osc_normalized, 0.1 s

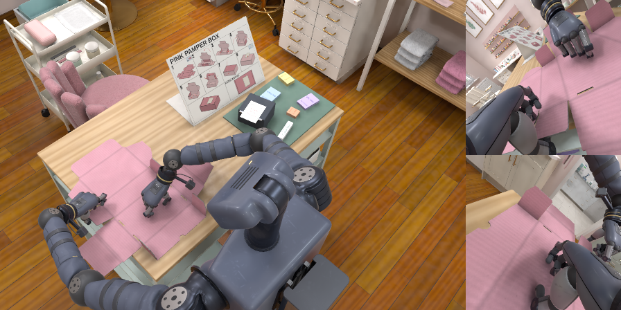R 508 -22 839, 1 2 -100, -1 100 2, 27, tips 16 18 106, 16 77 108, 6 43 74, -10 40 67, -21 39 60. L 650 135 849, 5 -23 -97, -21 95 -24, 26, tips 16 -19 106, 17 -75 107, 6 -44 74, -10 -40 66, -21 -39 60. Base. Camera -181 371 2233, 39 -44 -81, -72 -69 3

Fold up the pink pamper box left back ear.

[0.000, 0.000, 0.000, 0.000, 0.000, 0.000, 0.34, 0.000, 0.000, 0.000, 0.000, 0.000, 0.000, 0.000, 0.000, 0.000, 0.000, 0.000, 0.000, 0.000, 0.000, 0.000, 0.002, -0.026, 0.050, 0.005, 0.002, 0.000, 0.48, 0.000, 0.000, 0.000, 0.000, 0.000, 0.000, 0.000, 0.000, 0.000, 0.000, 0.000, 0.000, 0.000, 0.000, 0.000, 0.000, 0.000, 0.000]
